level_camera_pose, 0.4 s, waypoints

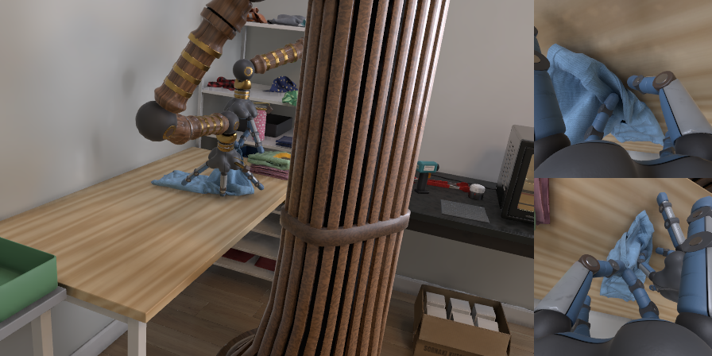R -71 459 1773, 0 100 0, -71 0 -70, 0, tips 0 -10 175, 129 0 171, 0 10 173, -115 0 177. L -113 617 1674, -2 97 25, 8 25 -96, 28, tips 0 24 179, 146 0 157, 0 -24 179, -146 0 157. Base. Camera 1427, 3 32 95, 100 -9 0
R482615693500600500429500430000t500500500i500500500m500500500r500500500 L472654668498597525508525404028t500500500i500500500m500500500r500500500 B500500500

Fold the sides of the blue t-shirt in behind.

Rt500515490m500479485 L472656669498597525508525404023t500497499i499500501m500503499
